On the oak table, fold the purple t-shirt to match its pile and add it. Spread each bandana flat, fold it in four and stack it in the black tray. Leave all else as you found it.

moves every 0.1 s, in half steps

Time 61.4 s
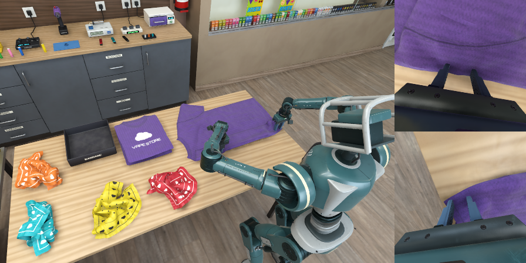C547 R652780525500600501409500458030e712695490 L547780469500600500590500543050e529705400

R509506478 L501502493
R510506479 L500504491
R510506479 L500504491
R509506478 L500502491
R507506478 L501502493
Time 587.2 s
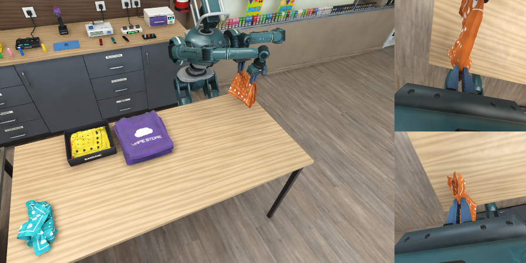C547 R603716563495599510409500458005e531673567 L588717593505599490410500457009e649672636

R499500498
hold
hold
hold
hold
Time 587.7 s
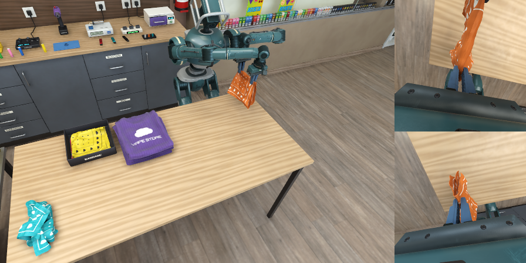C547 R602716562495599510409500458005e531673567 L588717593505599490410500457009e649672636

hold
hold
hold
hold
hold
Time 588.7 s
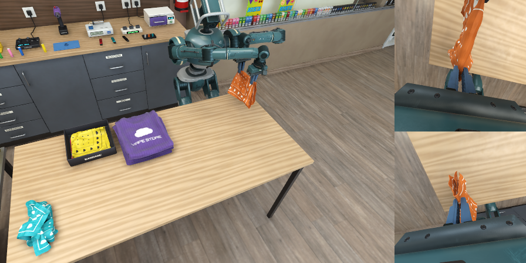C547 R602716562495599510409500458005e531673567 L588717593505599490410500457009e649672636

hold
hold
hold
hold
hold
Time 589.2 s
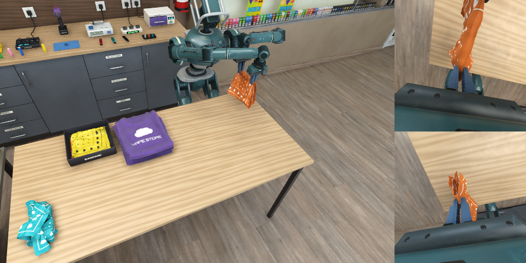C547 R602716562495599510409500458005e531673567 L588717593505599490410500457009e649672636

hold
hold
hold
hold
hold
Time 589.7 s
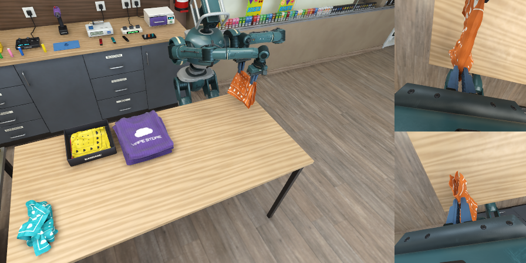C547 R602716562495599510409500458005e531673567 L588717593505599490410500457009e649672636

hold
hold
hold
hold
hold
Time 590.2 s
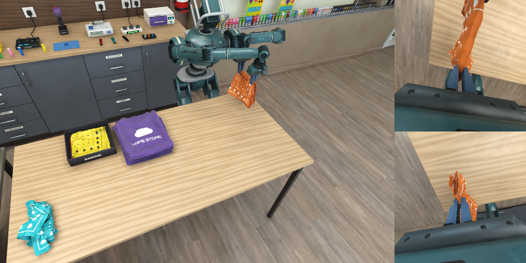C547 R602716562495599510409500458005e531673567 L588717593505599490410500457009e649672636

hold
B500499500
B500497500
B500495500
B499493500
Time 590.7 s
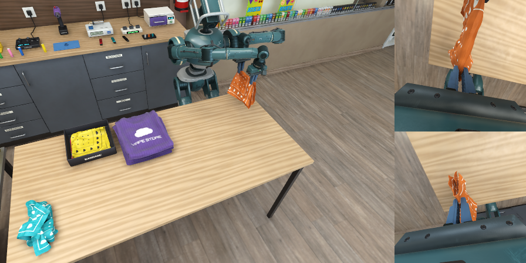C547 R601716562495599510409500458005e530673566 L587717593505599490410500457009e648672636

B499491500
L500500500 B500489500
B500488500
B499487500
B499485500
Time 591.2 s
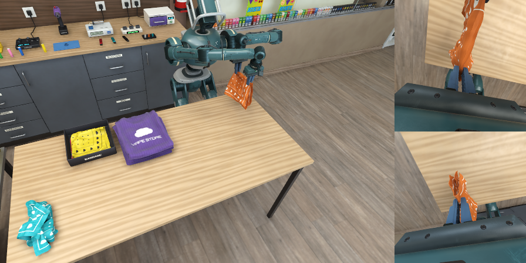C547 R596716560495599510409500458005e524673564 L582717590505599490410500457009e642672634

B499483500
B499481500
B499479501
B499478501
B499477500
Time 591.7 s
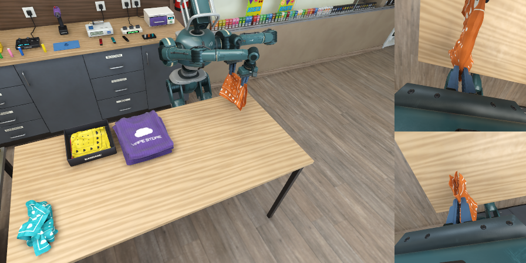C547 R586716556495599510410500457005e515673560 L572717586505599490410500457009e633672630

B498475500
B498474500
B499473500
B499471500
B498469501
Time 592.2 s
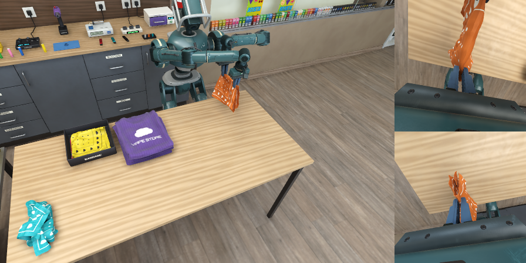C547 R573716550495599510410500457005e501673555 L558717581505599490410500457009e619672625

B498469501
B498468500
B498467500
B498465500
B498464500
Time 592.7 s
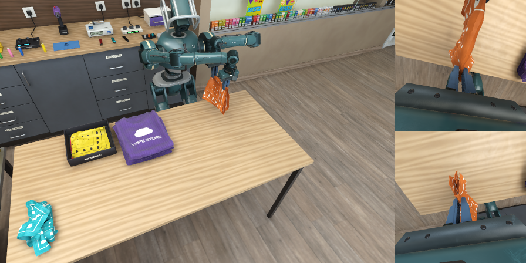C547 R556716544495599510410500457005e484673548 L541717574505599490410500457009e602672618

B498464500
B498463501
B498462501
B498462500
B498461500
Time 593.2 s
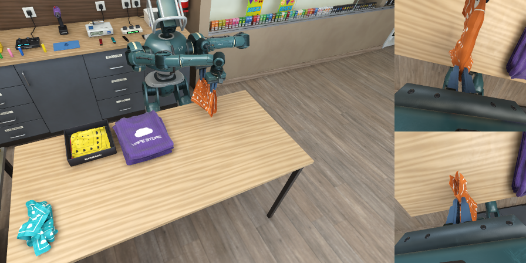C547 R537716536495599510410500457005e465673540 L522717567505599490410500457009e583672611

B498461500
B498460501
B498460501
B498460500
B498460500
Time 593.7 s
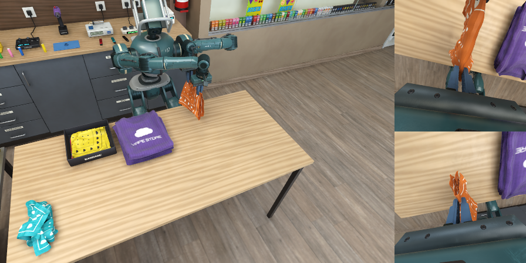C547 R517716528495599510410500457005e445673532 L502717559505599490410500457009e563672603

B498459500
B498459500
B498459500
B498460501
B498460501
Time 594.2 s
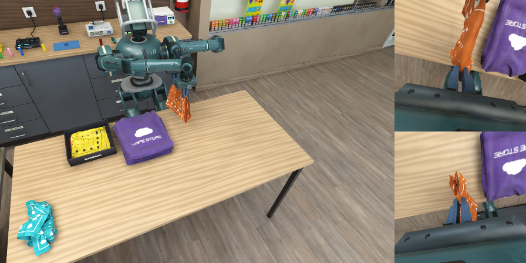C547 R496716520495599510410500457005e424673524 L481717550505599490410500456009e542672594

B498460500
B498461500
B498461500
B498462501
B498462501
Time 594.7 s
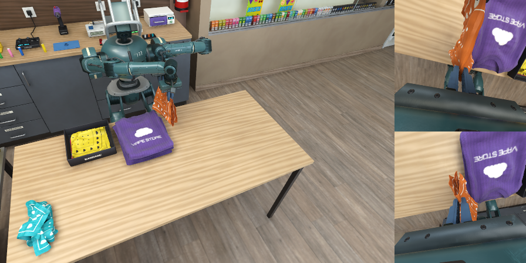C547 R476716512495599510410500457005e405673515 L462717542505599490410500456009e522672586

B498463500
B498464500
B498465500
B498466501
B498467501
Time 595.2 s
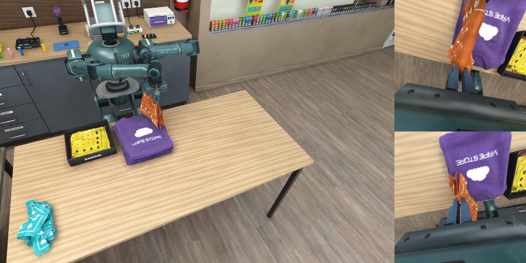C547 R458716504495599510410500457005e386673508 L443717535505599490410500456009e504672579

B498468500
B498469500
B498470500
B498471500
B499472500
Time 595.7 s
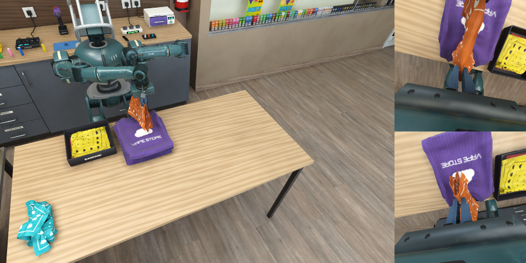C547 R442716498495599510410500457005e371673502 L428717528505599490410500456009e488672573

B499474500
B499476500
B499477501
B499478501
B499480500
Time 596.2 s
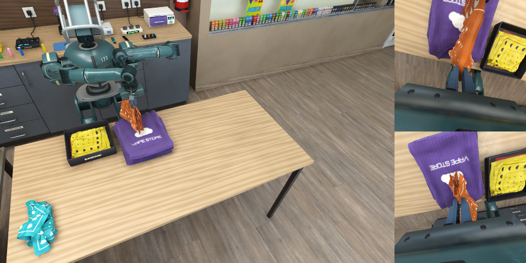C547 R430716493495599510410500456005e359673496 L415717523505599490410500456009e476672568

B499482500
B499483500
B499484500
B499486500
B499489500
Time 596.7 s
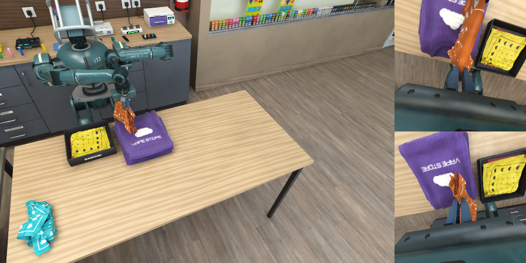C547 R421716489495599510410500456005e350673493 L407717520505599490410500456009e467672564

B499490500
B500492500
B500493500
B500495500
hold
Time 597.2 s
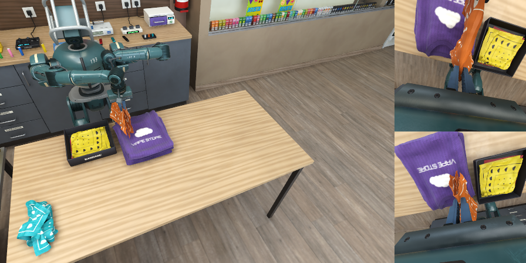C547 R418716488495599510410500456005e346673491 L403717518505599490410500456009e463672562

hold
hold
hold
hold
hold
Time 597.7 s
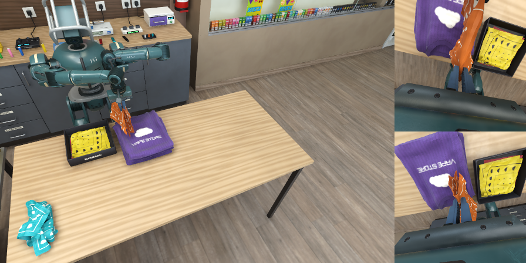C547 R418716488495599510410500456005e346673491 L403717518505599490410500456009e463672562

hold
hold
hold
hold
hold
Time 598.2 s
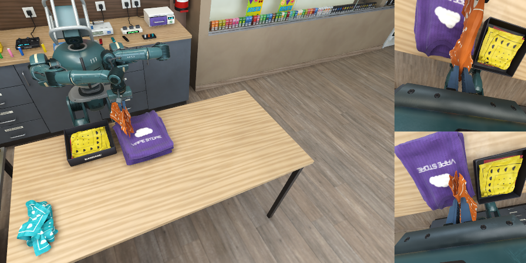C547 R418716488495599510410500456005e346673491 L403717518505599490410500456009e463672562

hold
hold
hold
hold
hold
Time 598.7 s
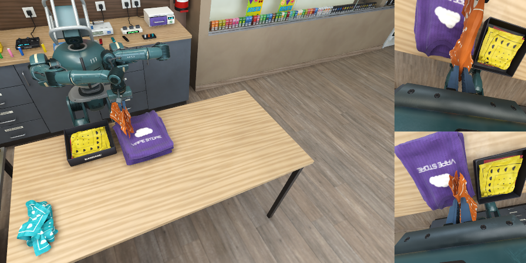C547 R418716488495599510410500456005e346673491 L403717518505599490410500456009e463672562

hold
hold
R500510500 L500510500
R500520500 L500520500
R499524498 L498524501500502500500
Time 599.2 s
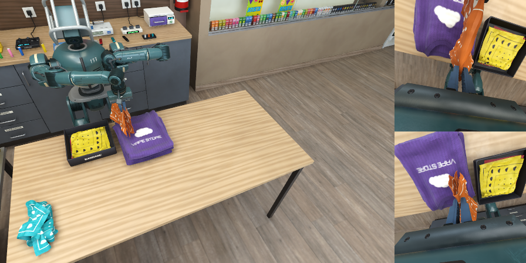C547 R418718488495599509410500456005e346674491 L403719518505599490410500456009e464673562

R496524497500502500500 L497524499
R496524497 L497524499500502500500
R495526498 L497524499
R494526496 L495526498
R490526494 L491526496
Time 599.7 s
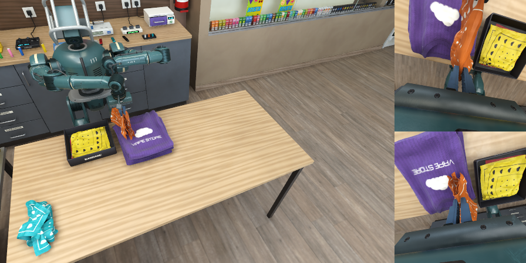C547 R417725487495599510410500457005e344677487 L402726518505599490410500457009e464676561

R485528492 L485526492
R482526491 L479526490
R479520490 L478520491501500502500
R477514490 L477512490
R474508489 L474508489
